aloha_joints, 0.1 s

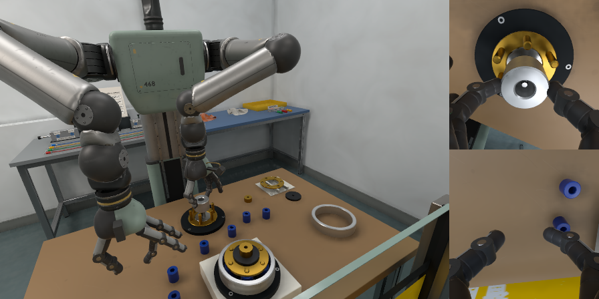R joints 103 27 -128 92 -57 10 64, 561 -186 117, 0 0 -100, 0 100 0, 40, tips 0 -30 145, 23 103 129, 0 28 147, -23 103 129. L joints 90 11 -115 118 -68 -12 -41, 351 25 85, 1 0 -100, 56 -83 0, 43, tips 0 32 144, 23 -78 145, 0 -29 146, -23 -78 145. Torso joints 855. Base. Camera 981 -124 494, -87 33 -36, 38 92 -6
[1.574, 0.192, -2.010, 2.062, -1.179, -0.210, -0.718, 0.34, 0.000, 0.032, 0.144, 0.023, -0.078, 0.145, 0.000, -0.029, 0.146, -0.023, -0.078, 0.145, 1.790, 0.465, -2.231, 1.604, -0.998, 0.172, 1.125, 0.32, 0.000, -0.030, 0.145, 0.023, 0.103, 0.129, 0.000, 0.028, 0.147, -0.023, 0.103, 0.129, 0.855, 0.000, 0.000, 0.000]

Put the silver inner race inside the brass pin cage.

[1.549, 0.188, -2.028, 2.038, -1.164, -0.233, -0.740, 0.22, 0.000, 0.008, 0.137, 0.023, -0.078, 0.145, 0.000, 0.006, 0.132, -0.023, -0.078, 0.145, 1.790, 0.465, -2.231, 1.603, -0.998, 0.172, 1.125, 0.31, 0.000, -0.030, 0.145, 0.023, 0.103, 0.129, 0.000, 0.028, 0.146, -0.023, 0.103, 0.129, 0.855, 0.000, 0.000, 0.000]
